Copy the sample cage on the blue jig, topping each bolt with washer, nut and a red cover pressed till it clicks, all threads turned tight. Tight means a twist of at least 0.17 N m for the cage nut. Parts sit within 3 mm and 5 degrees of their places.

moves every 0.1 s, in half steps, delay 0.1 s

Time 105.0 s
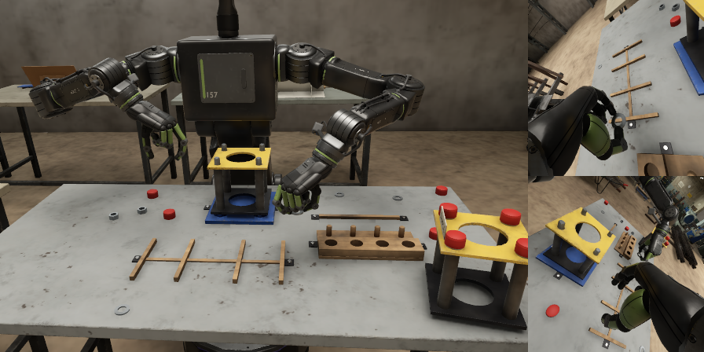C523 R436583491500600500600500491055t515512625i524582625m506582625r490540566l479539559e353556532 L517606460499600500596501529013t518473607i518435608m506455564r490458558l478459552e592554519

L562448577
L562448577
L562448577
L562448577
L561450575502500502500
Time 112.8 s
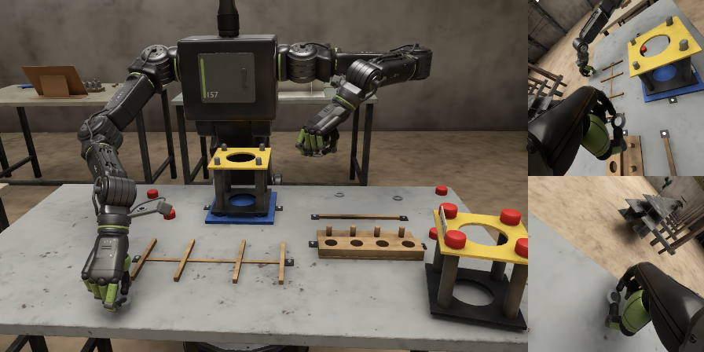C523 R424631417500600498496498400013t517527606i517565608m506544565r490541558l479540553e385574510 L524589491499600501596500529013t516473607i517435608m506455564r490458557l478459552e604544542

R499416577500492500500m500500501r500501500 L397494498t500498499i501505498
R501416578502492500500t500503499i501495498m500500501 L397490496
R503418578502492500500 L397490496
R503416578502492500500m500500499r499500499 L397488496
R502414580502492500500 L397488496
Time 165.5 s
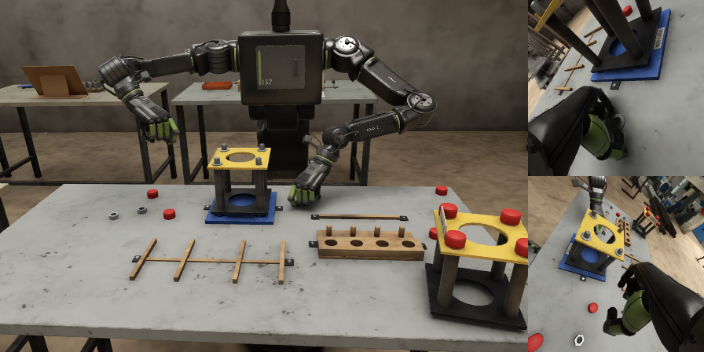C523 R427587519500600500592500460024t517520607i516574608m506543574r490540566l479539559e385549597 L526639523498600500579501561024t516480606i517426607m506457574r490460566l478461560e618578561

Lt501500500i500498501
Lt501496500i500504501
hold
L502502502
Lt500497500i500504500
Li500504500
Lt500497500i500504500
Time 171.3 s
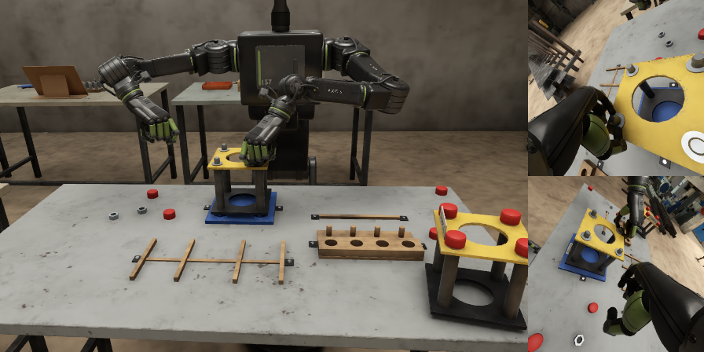C523 R427587519500600500592500460024t517520607i516574608m506543574r490540566l479539559e385549598 L493598504499600500580501560013t517473606i517434607m507455565r490458557l478459552e588560537

L502500502500502500500t500501500i500499500
L502500502t499504501i499497500
Lt499506501i499495500
L502496502t500508500i499490500m500501504r500501504l501502502
L502480502t500508500i499491500m500500506l501502503
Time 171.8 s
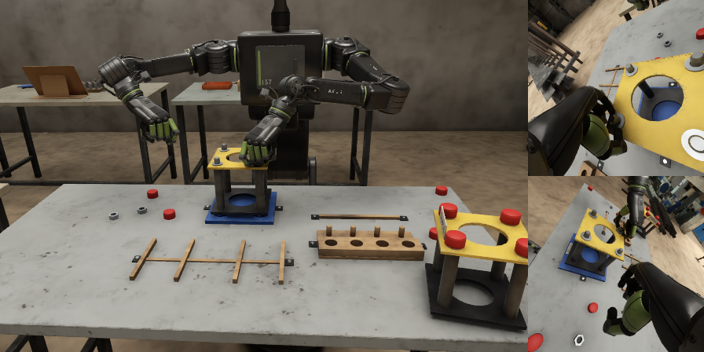C523 R427587519500600500592500460024t517520607i516574608m506543574r490540566l479539559e385549598 L493598504499600501581501559019t516477606i517431607m507456565r490458557l478459552e588560537

L506462501i499493501m500501507l501502503
L522462497t500501500i500499500m500500505r500500502l500500505e516476498
L542476495500498500500t501498500i500502500m500500503r500500502l500499503
L558492493m500500502r500500502l500500503
L562504495500498500500t500499500r500500502
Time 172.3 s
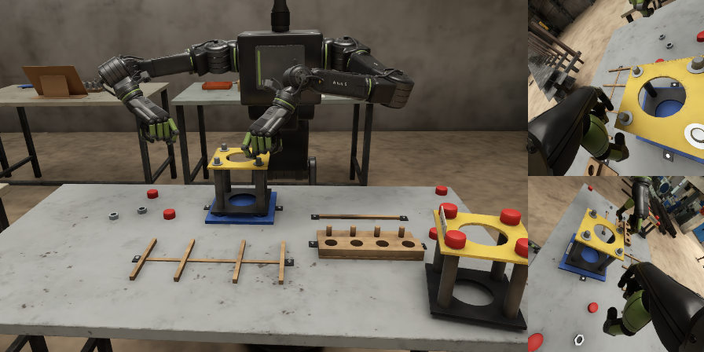C523 R427587519500600500592500460024t517520607i516574608m506543574r490540566l479539559e385548598 L499592503499600500580500560027t517482606i516425607m506456573r490459562l478460558e594557537

L540506497r500500502
L514502502r500500502
hold
L500498502r500500501
Lr500501501
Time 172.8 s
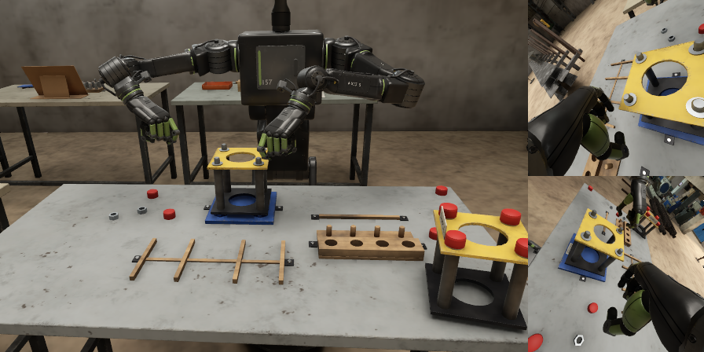C523 R427587519500600500592500460024t517520607i516574608m506543574r490540566l479539559e385549598 L506593503499600500580500560025t516481606i516425607m506457574r490459565l478461559e598557539

hold
L504496502
hold
hold
L502498502
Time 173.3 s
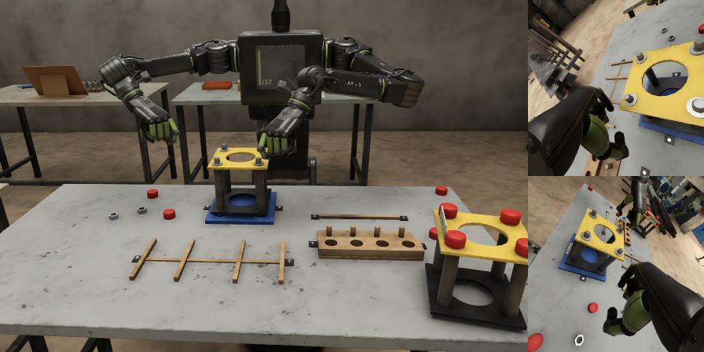C523 R427587519500600500592500460024t517520607i516574608m506543574r490540566l479539559e385549598 L506593503499600500580500560025t516481606i516425607m506457574r490460566l478461559e598557539

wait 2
Lt500500501i500499502
Lt501504508i499493510
Lt503514515i498481516
Lt499525515i499476513
Lt499526508i500482506
Lt499516502i501491501
Lt499506500i501495500
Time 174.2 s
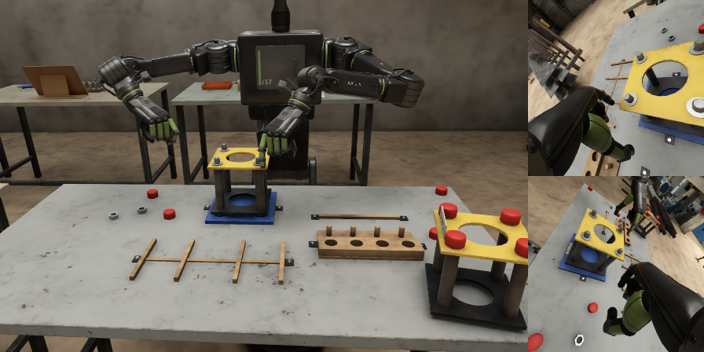C523 R427587519500600500592500460024t517520607i516574608m506543574r490540566l479539559e385549598 L506593503499600500580500560066t517508624i515398624m506457574r490460566l478461559e598557539

Lt498503499
hold
Ri500501501
Rt500497506i499505508
Rt501488514i498516515
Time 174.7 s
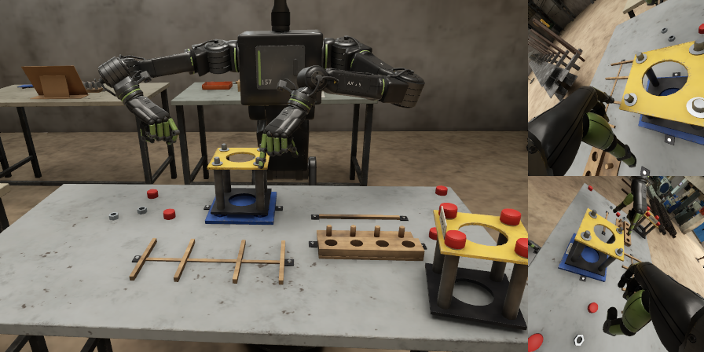C523 R427587519500600500592500460026t517519608i516576611m506543574r490540566l479539559e385549598 L506593503499600500580500560072t515513622i516396624m506457574r490460566l478461559e598557539

Rt502477516i499525514
Rt499474510i500521508
Rt500481503
Rt498492499i501505499
Rt498497499
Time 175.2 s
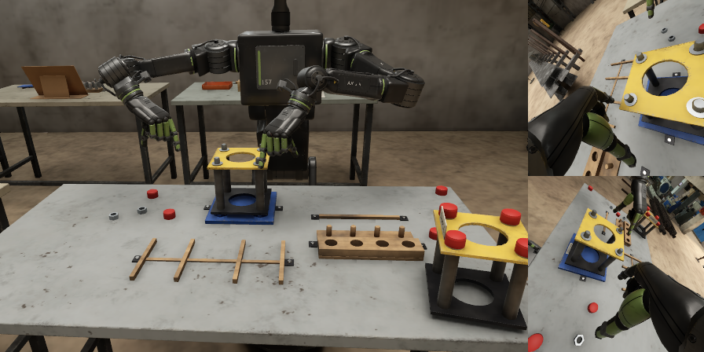C523 R427587519500600500592500460069t517490624i515603624m506543574r490540566l479539559e385549598 L506593503499600500580500560072t515513622i516396624m506457574r490460566l478461559e598557539

hold
hold
R482518498500506500500t499517501i499482502 L534500496t500484502i499512501
R461540492500514500500t500517501 L566502492500502500500
R445556490500518500500t500514501i500485501 L591508489500504500500i499512500
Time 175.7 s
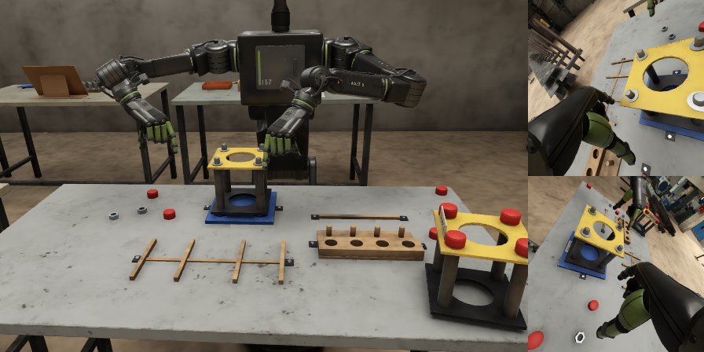C523 R422591518500600501590500456051t515501624i515591626m506543574r490540566l479539559e385549599 L512593502499600500580500560055t515502626i515407626m506457574r490460566l479461559e604557541

R436562489500518500500t500512500i500489500 L601514488500506500500i500510500
R432566490500518500500t500504500i501498500 L605520488t500497498i500511500
R432566488498518502500t500509500i500494500m500500498r500500498l500500499 L603524488500504500500t500492499i500510500e566498547
R432568490498518502500t500504500i500495500m499500500r500500501l500500501 L601526488500506502500t500489500i500504500e560496547
R432568490500520500500i500495500r500500501 L601530486t500498500i500502500
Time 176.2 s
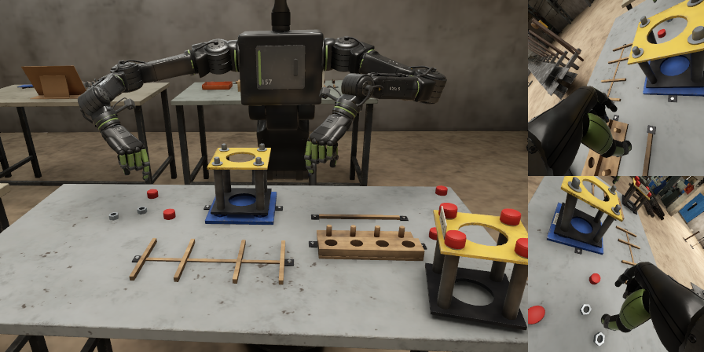C523 R404609514500600500581500441033t515513625i515580626m506543573r490540565l479539559e385554600 L539599498499600500583501556036t515489624i515420626m506457574r490460566l479461559e622558554

R434570489500522500500t500499500i500499500m500500501l500500501 L601532486500504500500t500495500i501508499m500500498r500499498l500500499
R438568487500522502500t500505499i500495499m501500499r500500499l500500499 L603532488500506500500t500501500i500501500m499500500r500499500l500500501
R448560490498522502500t500501500i500499500m501500500r500500499l501500500 L601530488500506500500t501495500i501505500m500500499r500500499l501500500
R463546492498518502500t500504500i500496500l501500499 L601532486500506500500t500498500i500497500m500500501r500500501l501500501
R481524496500510502500t500499500i500502500m500500501r500500501l501500500 L599532489500506500500
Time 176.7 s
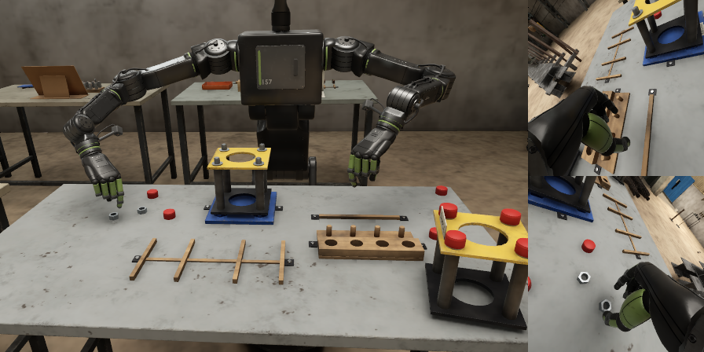C523 R389627511500600500568500427029t515516624i515576625m507543574r490540565l479539559e388560597 L566608494498600500585501552030t515485624i515425625m506457573r490460565l479461559e633559566

R496506498500504500500i500502500 L601532488500506500500r500500501
L601534488500506498500
L599534489500506498500
R500496502 L599534489500506500500e502504504
L597534489500506500500e498504498
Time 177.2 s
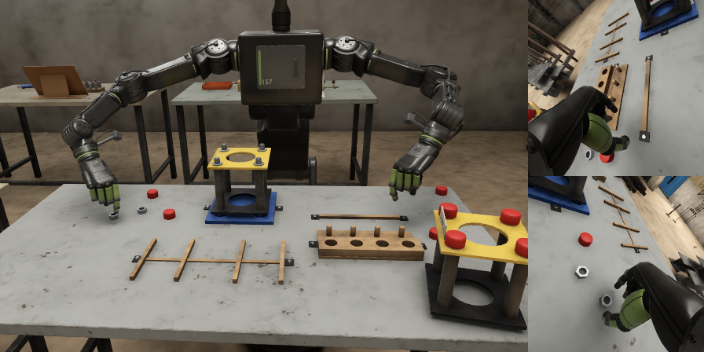C523 R388628510500600501567500426030t515515624i515578625m507543574r490540566l479539559e388561596 L593617491498600501588501548031t515485624i515422625m506457574r490460566l479461560e636560571

L597536489500508498500
L594538491500508498500
L578534493500506500500
L558528495
L532514498
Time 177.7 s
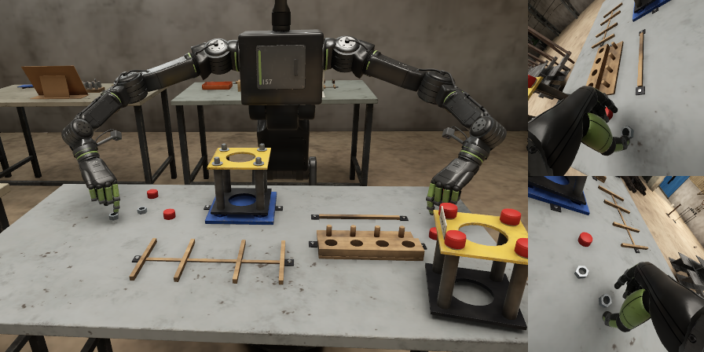C523 R388628510500600501567500426030t515515624i515578625m507543574r490540566l479539559e388561596 L615627488498600501590502543031t515485624i515422625m506457574r490460566l479461560e632563568

hold
hold
hold
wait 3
L498498500
hold
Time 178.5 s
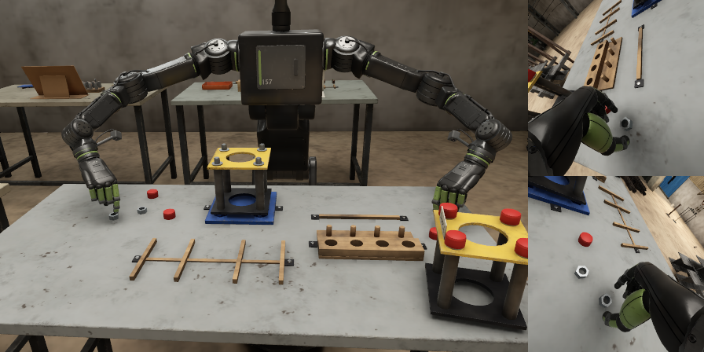C523 R388628510500600501567500426030t515515624i515578625m507543574r490540566l479539559e388561596 L616627488498600501590501543031t515485624i515422625m506457574r490460566l479461560e632564567

hold
hold
R502508502t500505500i500495500 L498510502500502500500t500495500i500505500
R502520502500498502500 L498522502
R502526502t500505500i500495500 L498526502500502500500t500495500
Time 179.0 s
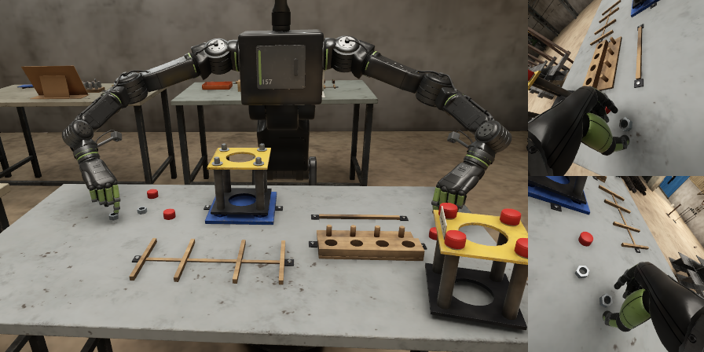C523 R389630510500600501567501426025t515519624i515575625m507543574r490540566l479539559e389562596 L615630488498600501591501542026t515482624i515426625m506457574r490460566l479461560e631565567

R502524502498498500500t500504500i500495500 L498522500498502500500t500495500i500504500
R500516504t500503500i500495500 L498518502t500496500i500504500
R500510504t500503500i500495500 L500510502t500496500i500504500
Rt500504500i500495500 L500504502t500496500i500504500
Rt500504500i500495500 Lt500496500i500504500
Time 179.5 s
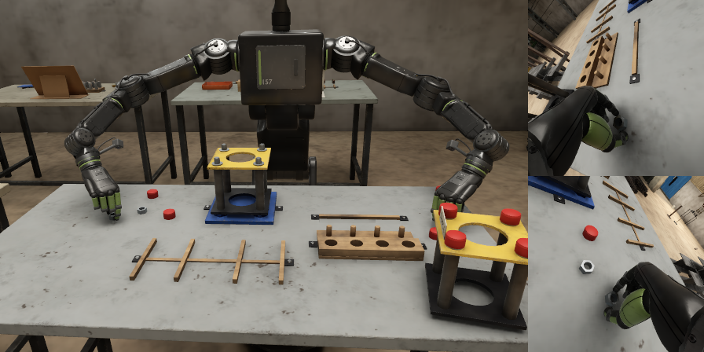C523 R389634511500600500568500427017t515523624i515568625m507543574r490540566l479539559e389564595 L615634488498600500591501542018t515477625i515431625m506457574r490460566l479461560e629567566

Rt500504500i500495500 Lt500495500i500504500
Rt500504500i500495500 Lt500494500i500504500
Rt500504500i501494500 Lt500494500i500504500
Rt500502499i501497499 Lt500493499i500504500
Rt500508498i501491497m500500498r500500498l500500499 Lt500493499i500505500
